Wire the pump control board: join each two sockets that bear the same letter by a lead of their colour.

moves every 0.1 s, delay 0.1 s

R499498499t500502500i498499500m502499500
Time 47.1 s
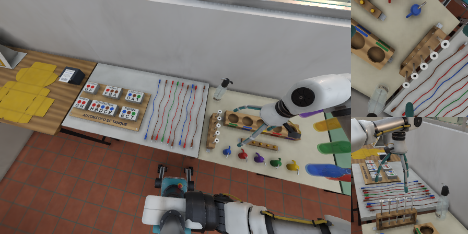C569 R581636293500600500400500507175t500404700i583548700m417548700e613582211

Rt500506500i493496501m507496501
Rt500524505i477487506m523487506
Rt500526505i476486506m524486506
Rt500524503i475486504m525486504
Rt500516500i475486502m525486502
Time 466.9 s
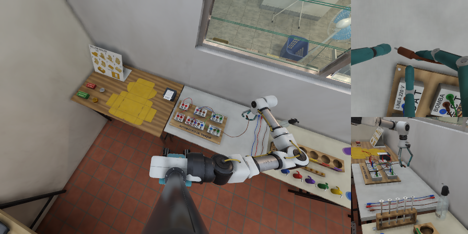C568 R654757355502600503437503423034t500460700i513508699m487508699e641662262

R505563513
R504561512
R503558511
R503549510
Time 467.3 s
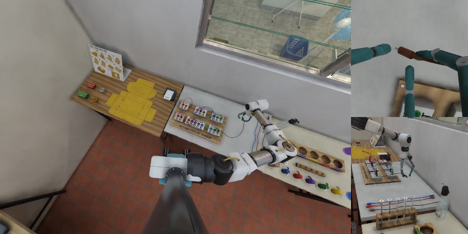C568 R656778359502600503437503423034t500460700i513508699m487508699e638670271

R502539507
R501524504
hold
R499502500
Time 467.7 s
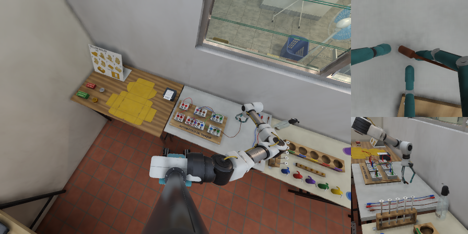C568 R657791361502600503437504423034t500460700i513508699m487508699e635677277

hold
hold
hold
hold
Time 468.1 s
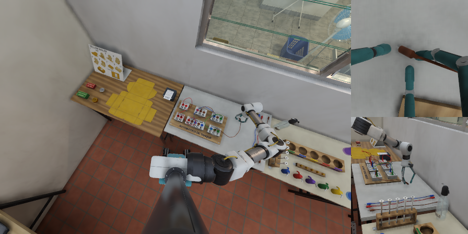C568 R657792362503600503437504423034t500460700i513508699m487508699e634678278

R498503496500496500500
R497508494500492500500
R496513493500490500500
R497514494500491500500
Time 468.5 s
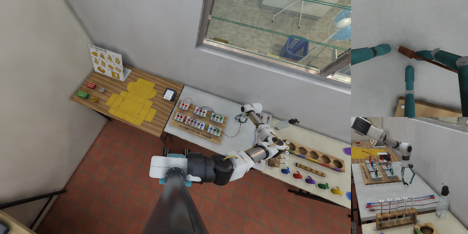C568 R657794361502600503441504420034t500460700i513508699m487508699e634678278

R497512496500494500500
R498510497
hold
hold
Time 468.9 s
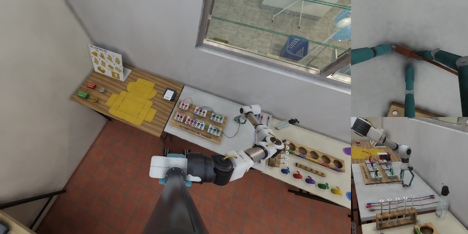C568 R656798360502600503446504416034t500460700i513508699m487508699e634680278

hold
hold
hold
hold
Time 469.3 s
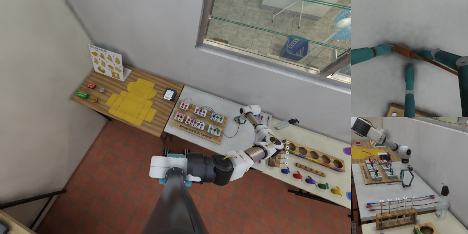C568 R656799360502600503446504416034t500460700i513508699m487508699e633681278

R500498498500495500500
R501498497500490500500
R503498496500484500500
R505497496500481500500
